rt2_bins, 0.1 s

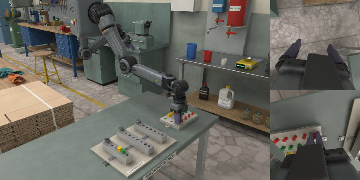R 288 -722 858, 0 0 -100, -94 -33 0, 11. L 430 202 1085, 57 0 -82, 0 -100 0, 94. Base. Camera -405 -1616 1526, 40 83 -39, 90 -44 -2

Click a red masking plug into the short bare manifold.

0 119 126 138 128 128 128 255 128 128 128 128 128 128 0 128 128 128
